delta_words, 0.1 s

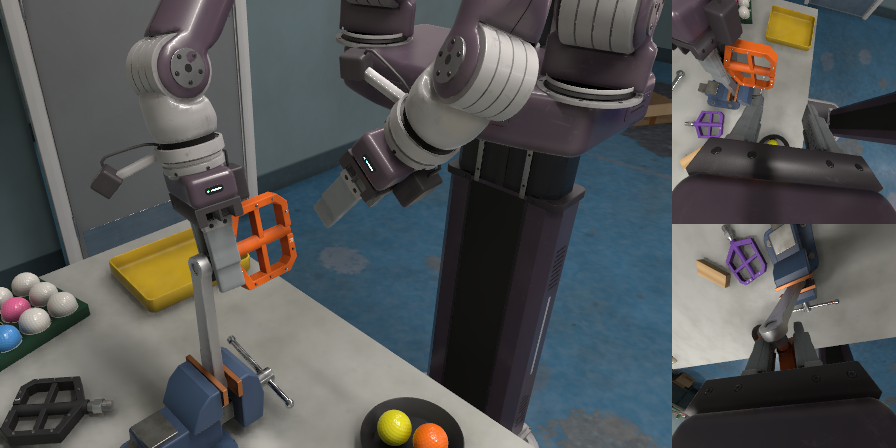R -120 379 536, 18 97 -16, -50 23 83, 28. L 19 300 562, -45 77 46, 72 0 70, 55. Base. Camera 614, 1 51 86, 100 -1 0

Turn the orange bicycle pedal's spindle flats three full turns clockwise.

R right 1 near 1 tipnear 2 cw 2 tipright 2 close 10 L right 0 tipaway 0 B500500500
